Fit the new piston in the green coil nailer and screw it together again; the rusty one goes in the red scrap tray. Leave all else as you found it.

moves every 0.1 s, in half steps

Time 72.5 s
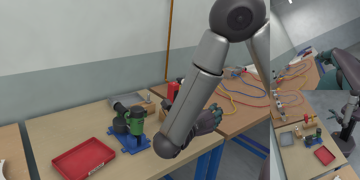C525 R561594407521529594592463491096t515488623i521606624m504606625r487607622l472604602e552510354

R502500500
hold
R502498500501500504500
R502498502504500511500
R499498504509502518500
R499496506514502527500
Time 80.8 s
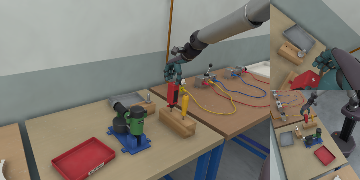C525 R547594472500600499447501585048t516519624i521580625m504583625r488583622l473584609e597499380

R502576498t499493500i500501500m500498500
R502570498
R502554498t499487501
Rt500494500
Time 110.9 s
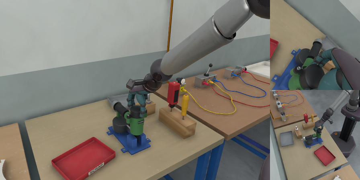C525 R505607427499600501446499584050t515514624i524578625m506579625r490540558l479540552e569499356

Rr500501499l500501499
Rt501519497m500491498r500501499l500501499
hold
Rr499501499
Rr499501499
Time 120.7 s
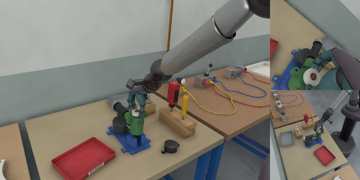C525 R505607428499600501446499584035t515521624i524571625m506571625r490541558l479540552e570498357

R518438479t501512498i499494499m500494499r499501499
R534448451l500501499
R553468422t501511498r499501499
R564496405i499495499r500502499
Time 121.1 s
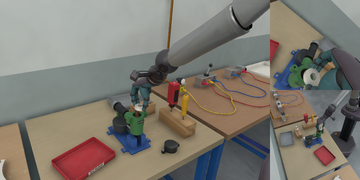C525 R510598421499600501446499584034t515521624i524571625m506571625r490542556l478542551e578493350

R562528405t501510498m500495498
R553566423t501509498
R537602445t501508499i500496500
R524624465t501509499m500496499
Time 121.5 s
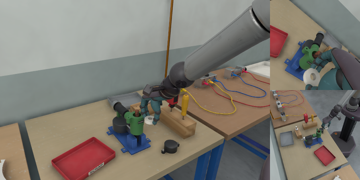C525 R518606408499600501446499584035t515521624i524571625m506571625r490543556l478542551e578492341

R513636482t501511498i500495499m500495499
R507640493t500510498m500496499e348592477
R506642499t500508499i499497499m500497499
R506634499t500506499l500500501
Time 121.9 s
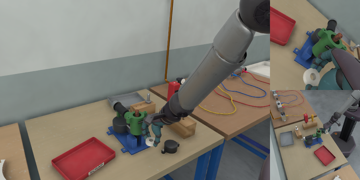C525 R519629406499600501446499584035t515521624i524570625m506571625r490543556l478542551e555505338

R504616499r500500501
R504590501
R504562501t501508499
R502536500m500496499
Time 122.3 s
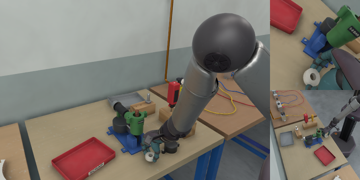C525 R520646405499600501446499584035t515521624i524571625m506571625r490543557l478542552e539521337

Ri500496499r500500499
R502506500
hold
hold
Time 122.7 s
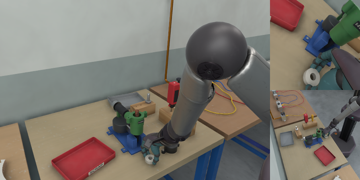C525 R520649405499600501446499584035t515521624i524570625m506571625r490543556l478542552e537523337

hold
Rt501506499i499498500m500497499
Rt500502500i500499500m500499500
Rt500499500i500501500m500501500
Rt500497500i500503500m500503500
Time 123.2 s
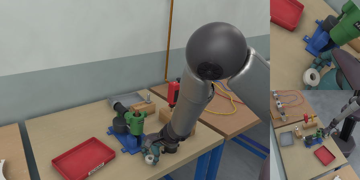C525 R520648405499600501446499584037t515519625i524572625m506572625r490543556l478542552e537523337

Rt500495500i500505500m500505500
Rt500494500i500507500m500508500r500499502l501498503
Rt500496500m500506500r500498506l500499503
Rm500503500r500499504l501498505
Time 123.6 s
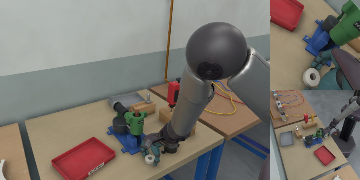C525 R520648405499600501446499584050t515514625i524579625m506579625r490541560l478540554e537523337

hold
Rr500498503l500500503
R504492501t500506500i500495500m500494500r500499505l500500503
R504462501m500490500
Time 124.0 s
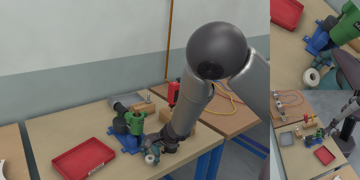C525 R520648405499600501446499584045t515516625i524577625m506576625r490540564l478540558e538523337

R504424501i500495500m500495500l501499502
R504390501502500502500t500505500i500495500m500495500
R502370500t500504500i500495500
R502362500t500501500i500499500m500499500
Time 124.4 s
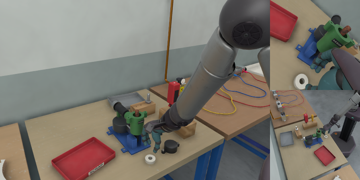C525 R520631405498600501446498584033t515522625i524570625m506570625r490540566l479539560e550509336

R502360500502500500500t500505499i499498500m500497500l500500499
R501358504t500501500i499500500m500499500l500501500
R496360510504500501500t500506499i500497499m500497499l500500499
R485372528t499500500i500499500m500501500l500500501
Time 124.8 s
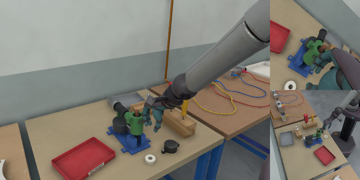C525 R519608406498600503446496584028t515526624i524569625m506568625r490540566l479539559e574494337

R472390546504500503500
R456426572t500498500
R443460588
R440486594
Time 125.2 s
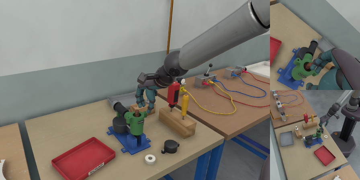C525 R513596416497600504446495584030t515524624i523569625m506569625r490540566l479539560e582491344

R446498584502498502500
R466500559l500500499
R485500530
hold
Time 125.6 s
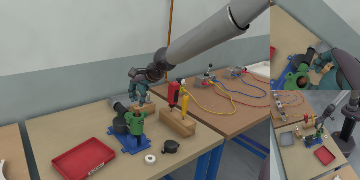C525 R506596427496600505445494584030t515524624i523569625m506569625r490540566l478539560e576495352

hold
hold
R502516500t500502500i500499500m500499500
R502532500t501511498i500495499m500495498r500500498l501500499
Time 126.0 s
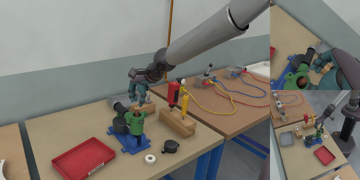C525 R506597427496600505445494584028t515525624i523569625m506569625r490540566l478539559e576495352

R502546500t500504500i500498500m500498500r499500500l501500500
R502548498t501512497i499494498m500494498r500500498l500500498
R502548498500502500500t499495501i500501500m500501501r500500501l500500501
R502544498
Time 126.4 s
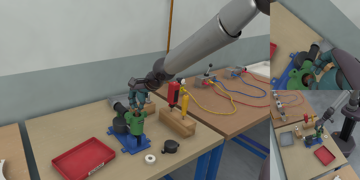C525 R505604427496600505445494584015t516534622i523564624m506564624r490540564l478539558e570497353

R504532501i501503501
hold
hold
Rt500505500i500496500m500495500
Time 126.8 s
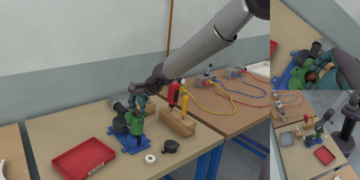C525 R506608427496600505446494584025t515526624i524567625m506567625r490540566l479539560e567499353

hold
Rm500495500
Rt500504500i500496500m500495500
Ri500496500m500495500
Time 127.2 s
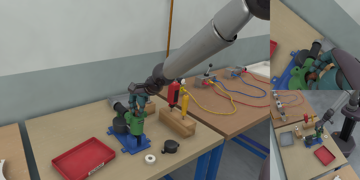C525 R506609427496600505446494584015t515532624i524562625m506561625r490540566l479539560e567499353

Rt500503500m500495500
Rt500504500i500496500m500500499
Rt501505499i500499500m500497499
Rt502516495i499494498m499492496r500500498l500500498
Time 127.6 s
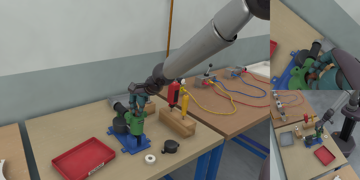C525 R506608427496600505446494584010t515534624i524559625m507559625r490540566l479539560e567499353

Rt503524490i498490496m499487494r500500497l501500497
Rt502522491
Rt502522491i498490496m499487494r500500497l501501497
Rr500500497
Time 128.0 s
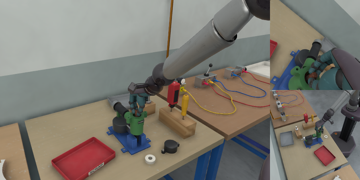C525 R506609427496600505446494584007t516536624i524558625m506558625r490540562l479540556e567499353

Rt502521492m500488495l500500498
R502498500t501520492r500500497l500500498
Ri498491497m500489495l500500498
Rt501519493m499489495r500501497l500501498
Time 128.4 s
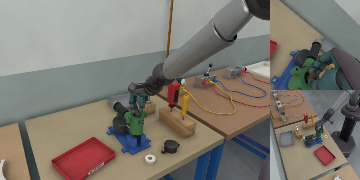C525 R506609427496600505446494584007t516536624i524558625m507558625r490540559l479540553e567499353

R502490498t501517493i498492497m499490495l500501498
R502474500t501517494
R502460500t500516494i499493497m499490496r500501499
R502446500t501519493i499492497m499489495l500501499
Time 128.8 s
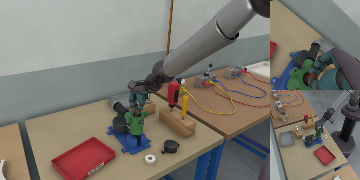C525 R506606427497600505446494584007t515535624i523558625m506558625r490541557l478541552e569498353

R502444498t501521492i498491497m499488495r499501499
R502438498t501523490i498490496m500487494r499501499
R502432500m500488494e541480499
R502418500t501523491i498489496m499487494r500501499e547480497
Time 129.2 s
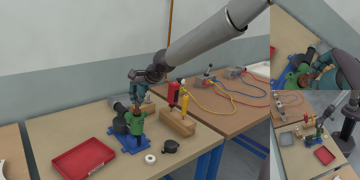C525 R506598427496600505446494584007t515536624i524557625m507558626r490542556l478542551e575495352

R502410500t501522492
R502408498t501521492i498490497m499488494
R502432498t501520492
R502460498t501519493i498492497m501489495
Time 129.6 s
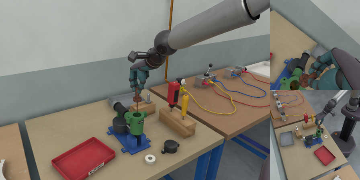C525 R506583427496600505446494584006t515536624i524557625m506557626r490543556l478542551e582492350

Rt500518493m500490495
Rt500516494i498493497m500491495
Rt500515495i499494498m499491496
hold
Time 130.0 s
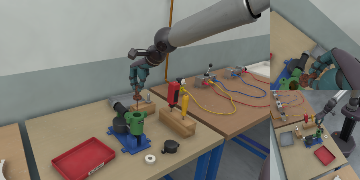C525 R506581427496600505446494584007t515535624i524557625m506557626r490543556l478542551e583491350

Rt500517494i499493497
Rm500490495
hold
R502500500t501517494
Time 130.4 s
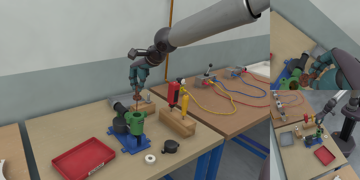C525 R506582427496600505446494584007t515535624i524557625m506557626r490543556l478542551e583491350

Rt501518494
hold
hold
R477498482498498512500
R449500465496498526500
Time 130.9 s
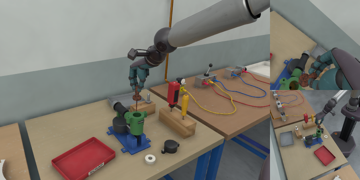C525 R505582427495600505446493584007t515535624i524557625m506558626r490543556l478542551e583492350

R423506449494498539500
R416516444491500545500
R418528444490500549500
R422540447490498549500
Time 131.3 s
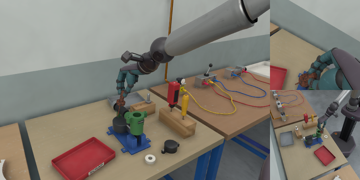C525 R491584418473596501448485584007t515535624i524557625m506558626r490543556l478542551e580492349

R429556452490498549500
R434570457490498549500
R444584460490500551500
R449596465492500551500t501517494i498494498
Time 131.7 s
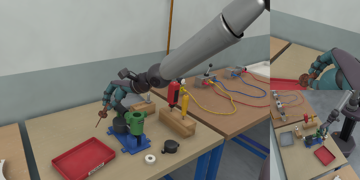C525 R478594411447585495453475585007t515535624i524557625m506558626r490543556l478542551e570497353

R453604466492498551500e395578550
R454610468492498549500
R456610469490498551500
R458606471490498549500
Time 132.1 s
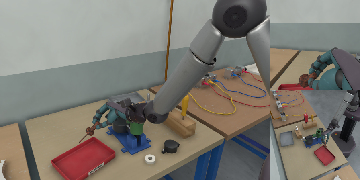C525 R469609406429570492459468585007t515535624i524557625m506558626r490543556l478542551e553511362

R464600474490498547500
R469592479493500541500
R479588482495500530500
R484586487
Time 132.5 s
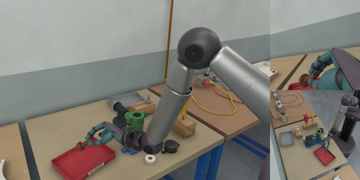C525 R462627401413548488468463587007t515535624i524557625m506558626r490543556l478542551e540532370

R491576492
R496564497
R500546498
R504534501t501514495i499494498m499491496e486534500
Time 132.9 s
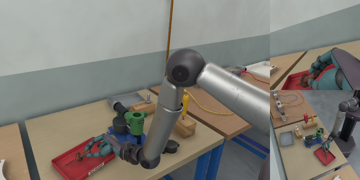C525 R460638400412545488469462587007t515535624i524557625m506558626r490543556l478542551e535544373

R504520501t501512496i499496498m500492496
Ri499496499
Rm500492496
Rt501514495i499495499
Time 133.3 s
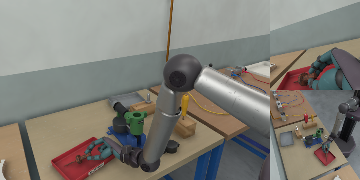C525 R461641400411545488469462587008t515535624i524558625m507558626r490543556l478542551e534546373

R502498500m499491496
hold
Rt500513496
hold
R502496500
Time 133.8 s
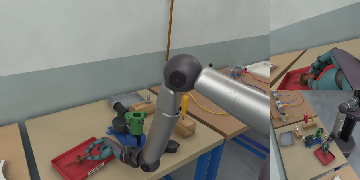C525 R460641400411545488469462587008t515535624i524557625m506557626r490543556l478542551e534546372

hold
hold
R502498500t501513496i499496499m499492497
hold
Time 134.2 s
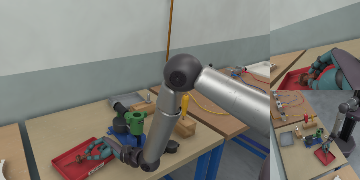C525 R460641400411545488469462587008t515535624i524557625m506557626r490543556l478542551e534546372

hold
Rt500506498i499498499m500496498
Rt500499500i500499500m501500500
Rt500498500i500502500m501502500
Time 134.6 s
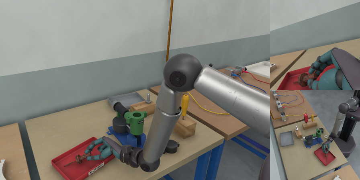C525 R460641400412545488469462587010t515533625i524557625m506558626r490543556l478542551e534546372

Rt500496500i500504500m500504500
Rt500492500i500510500m500511499r500499502l500499501
Ri500510500r500497503l500500503
Rt500496500i500506500m500506499r500498506l500499503
